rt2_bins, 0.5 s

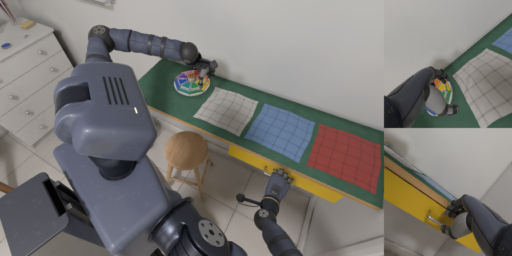R 508 -210 795, 61 19 -77, 74 22 64, 25, tips 15 27 125, 21 66 125, 4 67 125, -12 67 122, -28 69 109. L 578 267 987, -3 -2 -100, -97 -23 3, 65, tips 15 -7 124, 23 -87 125, 7 -87 126, -10 -40 66, -22 -39 59. Base. Camera 39 -277 1643, 38 47 -80, 74 -67 -5

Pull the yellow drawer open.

0 130 129 124 128 127 128 189 128 128 128 128 128 128 128 128 128 128 128 128 128 128 128 128 128 128 128 128 128 83 128 128 128 128 128 128 128 128 128 128 128 128 128 128 128 128 128 128
